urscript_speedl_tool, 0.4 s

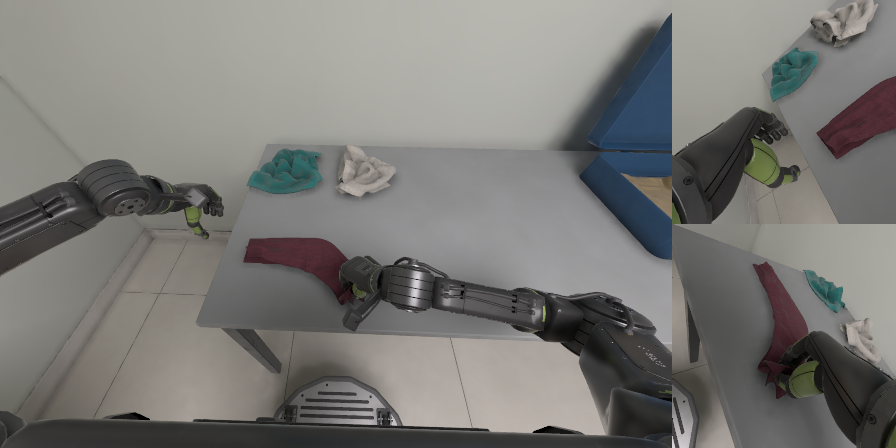R 39 555 255, -3 100 2, -58 -4 81, 0, tips 17 41 123, 22 56 126, 4 56 124, -13 52 121, -28 54 109. L -290 433 368, 0 100 0, -11 0 -99, 51, tips 15 -14 124, 21 -80 125, 4 -80 125, -13 -80 122, -28 -83 110. Base. Head 1 50. Camera 1332, 0 77 64, 100 0 0

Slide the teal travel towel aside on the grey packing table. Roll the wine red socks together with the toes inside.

speedl(in_tool([-0.006, -0.008, -0.038, 0.00, 0.00, -0.02]), a=5) # right
rq_move(255) # right
set_thumb([-0.002, 0.003, -0.002]) # right
set_index([-0.002, -0.002, -0.001]) # right
set_middle([0.000, 0.000, 0.000]) # right
set_ring([0.000, -0.004, 0.000]) # right
set_little([0.002, -0.002, 0.000]) # right
speedl(in_tool([0.000, -0.001, 0.001, 0.00, 0.00, 0.00]), a=5) # left
rq_move(118) # left
set_thumb([0.000, 0.000, 0.000]) # left
set_index([0.000, 0.000, 0.000]) # left
set_middle([0.000, 0.000, 0.000]) # left
set_ring([0.000, 0.000, 0.000]) # left
set_little([0.000, 0.000, 0.000]) # left
set_base([0.000, 0.000, 0.000])
set_head([0.00, 0.00])
